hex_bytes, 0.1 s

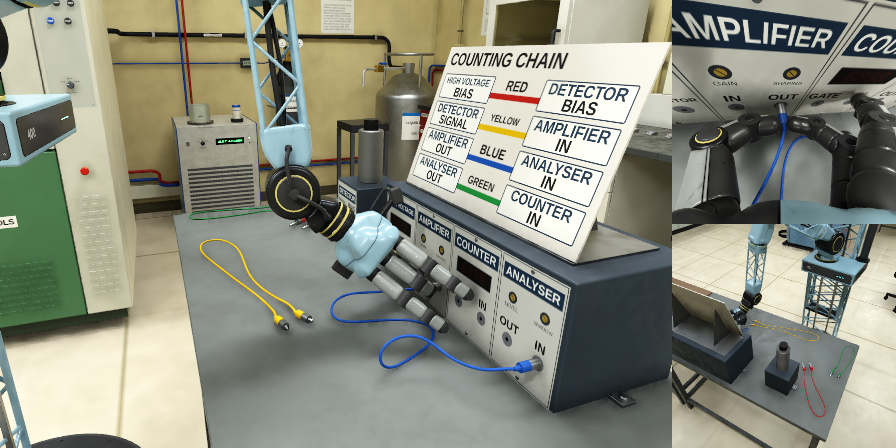R 151 365 721, 79 62 5, 18 -15 -97, 6, tips 0 -16 157, 30 95 176, 0 13 161, -30 95 176. Camera 418, 0 33 94, 100 0 0

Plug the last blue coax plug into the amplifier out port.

8007FF800800800800FFF800800800800800800800800800800800800
